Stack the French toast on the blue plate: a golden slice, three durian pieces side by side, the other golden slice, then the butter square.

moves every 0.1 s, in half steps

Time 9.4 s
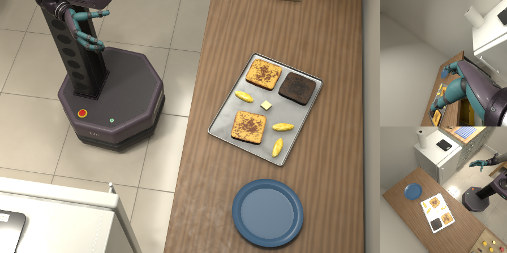C561 R425797505600501491491512401096t515488623i521606624m504606625r487607622l472604602e394717568

hold
B501498500
B504491500
B509482500
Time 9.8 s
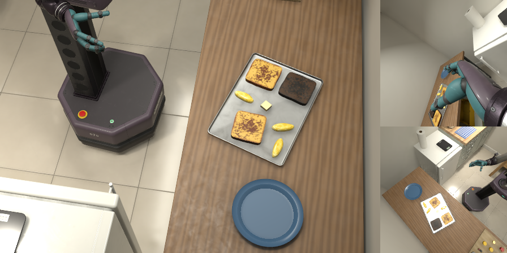C561 R425797503600501491491512401096t515488623i521606624m504606625r487607622l472604602e394717566

B514472500
B518464500
B521457500
B524451500
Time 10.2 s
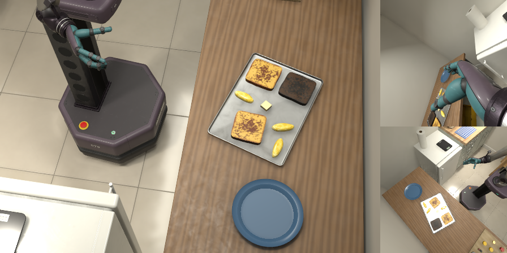C561 R429797485600501491491512401096t515488623i521606624m504606625r487607622l472604602e397717550

R501500498 B527445500
B529441500
B530439500
B530438500
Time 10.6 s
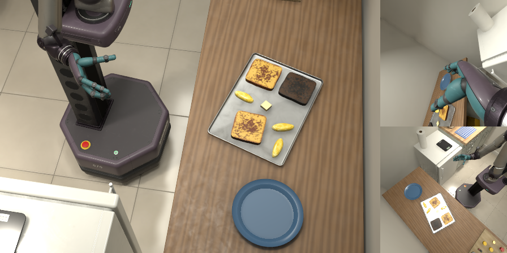C561 R434797457600501491491512401096t515488623i521606624m504606625r487607622l472604602e403717524

B530438500
B529439501
B528443501
B526447500
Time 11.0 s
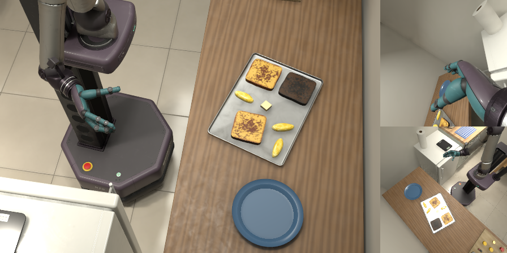C561 R440797429600501491491512401096t515488623i521606624m504606625r487607622l472604602e408717495

B524453500
B520459500
B516467500
B512475500
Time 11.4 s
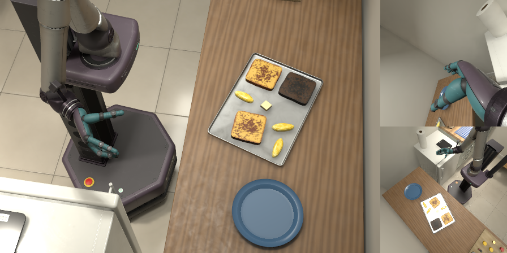C561 R443797411600501491491512401096t515488623i521606624m504606625r487607622l472604602e412717476

B508484500
B504493500
hold
hold
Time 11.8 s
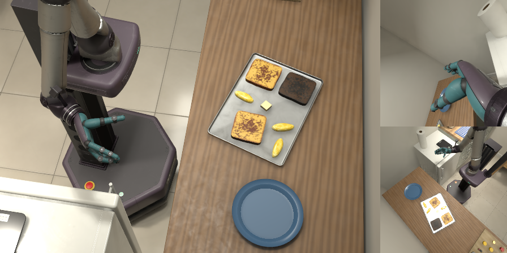C561 R444797408600501491491512401096t515488623i521606624m504606625r487607622l472604602e413717471

hold
hold
hold
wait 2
R501500502
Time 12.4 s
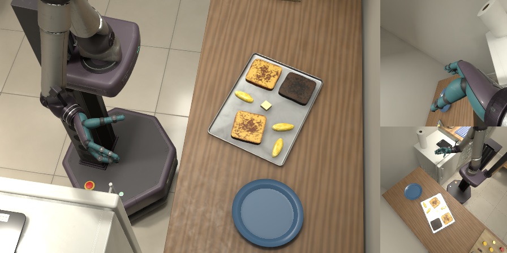C561 R444797408600501491491512401096t515488623i521606624m504606625r487607622l472604602e413717471

R513508506501494504500
R536522514499482510500
R565542529500468516500e500508475
R594562550498450524500e500514463
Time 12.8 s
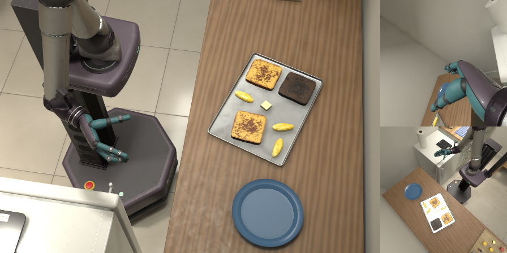C561 R450802411600507502501512401096t515488623i521606624m504606625r487607622l472604602e413717469

R619582575494432531500e502516453
R634596604486416538500e505524443
R636604633477400539500e509532436
R631608661464384536500e515536427
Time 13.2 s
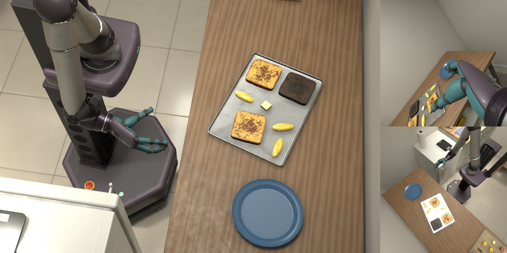C561 R472818430584528546545509411096t515488623i521606624m504606625r487607622l472604602e414721460

R615608682452370527500e521544421
R596604693438360515500e528552416
R576598692426352497500e535558416
R560590681417350478500e540564418
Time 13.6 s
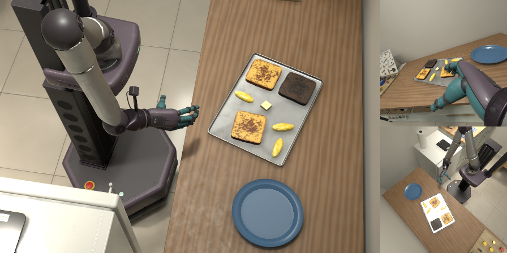C561 R485836462529556578595493470096t515488623i521606624m504606625r487607622l472604602e418729447

R553582661410350456500e546570421
R556572639410356435500e551574425
R568558619412364417500e553578431
R584540603418376402500e554580436
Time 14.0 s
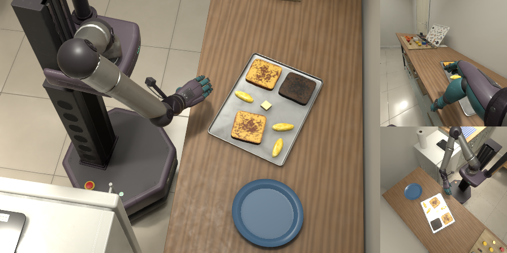C561 R494850484500586551576467556096t515488623i521606624m504606625r487607622l472604602e426741434

R600520593427388394500e552582443
R612500583437404388500e550580451
R616482578444418390500e548578459
R614466571453432395500e542572466
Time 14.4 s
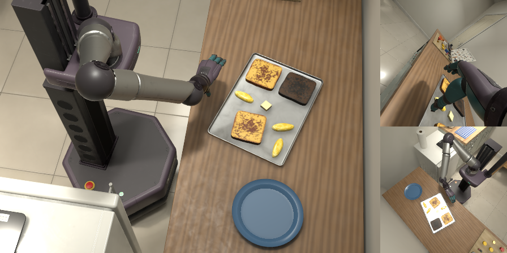C561 R513850496535590526510469595096t515488623i521606624m504606625r487607622l472604602e435754425

R605454565463446405500e538566473
R591450555472458418500e532556480
R573452546479470432500e525548484
R551460534485478448500
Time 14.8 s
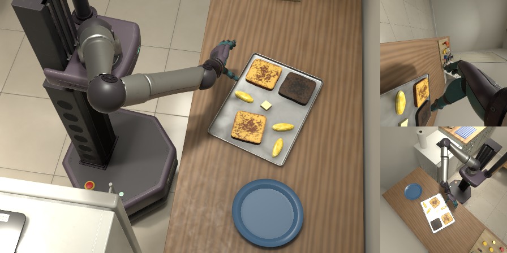C561 R529842505566571524477489597096t515488623i521606624m504606625r487607622l472604602e441763422

R531474523492488467500
R514486510496494482500
R505494503
hold
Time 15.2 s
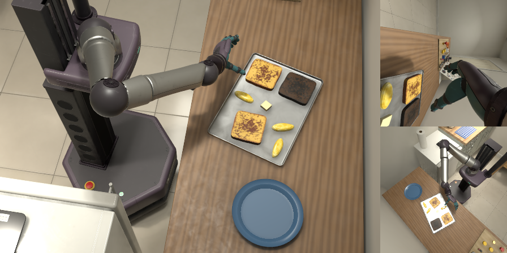C561 R533840507573564525472494596096t515488623i521606624m504606625r487607622l472604602e442767421

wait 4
R496498501
hold
hold
hold
